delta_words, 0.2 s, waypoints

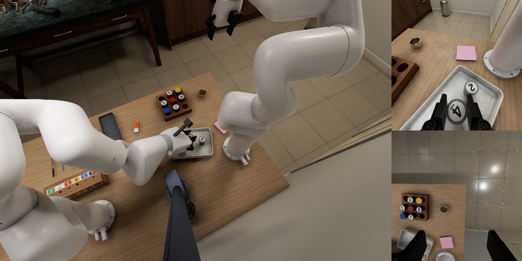R 105 480 692, -15 99 5, 88 11 46, 89. L -29 682 299, 54 68 50, 67 0 -74, 31. Camera 1587, 0 90 43, 100 0 0

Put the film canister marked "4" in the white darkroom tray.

L down 24 tipaway 0 close 30
